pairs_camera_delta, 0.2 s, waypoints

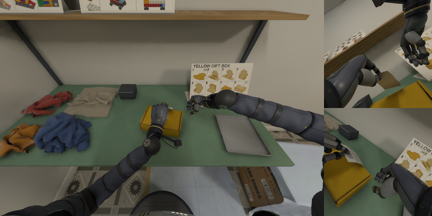R 159 15 603, -22 65 73, -19 -76 62, 16, tips 15 31 124, 21 62 125, 4 62 126, -13 63 122, -28 65 109. L 23 -5 575, 20 -31 93, -11 94 33, 0, tips 15 -43 123, 17 -51 125, 6 -45 63, -10 -42 56, -22 -42 51. Base. Head 0 46. Camera 575, 0 -70 -72

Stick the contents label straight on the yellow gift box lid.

R: position x=+0 y=+0 z=+0 rotation rx=+0.1 ry=+0.5 rz=+0.5 grip=-1 thumb thumb_x=+0 thumb_y=+0 thumb_z=+0 index index_x=+0 index_y=+0 index_z=+0 middle middle_x=+0 middle_y=+0 middle_z=+0 ring ring_x=+0 ring_y=+0 ring_z=+0 little little_x=+0 little_y=+0 little_z=+0 | L: position x=-2 y=+6 z=+0 rotation rx=-1.0 ry=+1.7 rz=-4.0 thumb thumb_x=+5 thumb_y=-32 thumb_z=-18 index index_x=+7 index_y=+32 index_z=-19 middle middle_x=+0 middle_y=+0 middle_z=+0 ring ring_x=+0 ring_y=+1 ring_z=+1 little little_x=+0 little_y=+0 little_z=+0 | base forward=+0 left=+0 turn_left=+0.0
